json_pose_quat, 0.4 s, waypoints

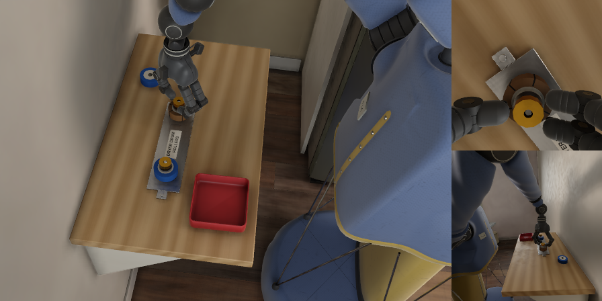R 608 -66 55, 0 0 -100, -79 61 0, 33, tips 0 -28 158, 15 27 160, -15 27 160. Base. Camera 436 722 968, 3 -59 -81, -99 -13 6
{"arm": {"position": [0.608, -0.066, 0.055], "rotation": [0.001, -0.442, 0.897, 0.000], "gripper": 0.033, "thumb": [0.000, -0.028, 0.158], "index": [0.015, 0.027, 0.160], "middle": [-0.015, 0.027, 0.160]}, "base": [0.000, 0.000, 0.000]}

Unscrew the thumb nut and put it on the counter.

{"arm": {"position": [0.607, -0.068, 0.055], "rotation": [0.000, -0.062, 0.998, 0.000]}}
